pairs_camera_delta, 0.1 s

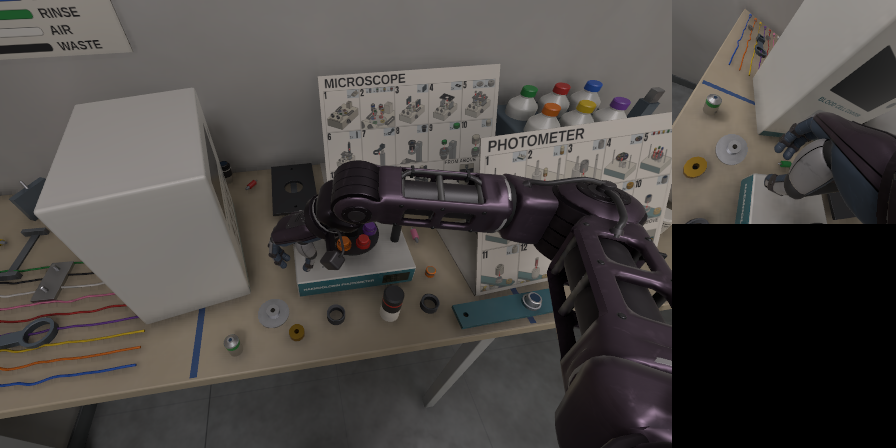R -69 65 541, 0 67 74, -95 -23 21, 26, tips 13 20 105, 20 58 105, 5 59 105, -8 34 56, -18 33 50. Base. Head -12 48. Camera 564, 0 -67 -74

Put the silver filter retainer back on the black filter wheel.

position x=-32 y=+36 z=+8 rotation rx=+0.0 ry=+1.5 rz=+1.7 grip=+1 thumb thumb_x=+0 thumb_y=+0 thumb_z=+0 index index_x=+0 index_y=+0 index_z=+0 middle middle_x=+0 middle_y=+0 middle_z=+0 ring ring_x=+0 ring_y=+0 ring_z=+0 little little_x=+0 little_y=+0 little_z=+0 | base forward=+0 left=+0 turn_left=+0.0
